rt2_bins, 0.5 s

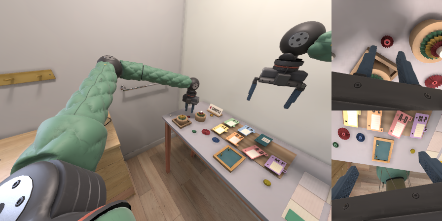R 698 -57 312, 0 0 -100, 0 -100 0, 110. L 834 316 61, -1 0 -100, 0 -100 0, 37. Camera 139 52 523, 69 48 -54, 57 -82 -1

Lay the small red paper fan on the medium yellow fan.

0 127 127 129 128 128 128 0 129 127 113 128 128 128 170
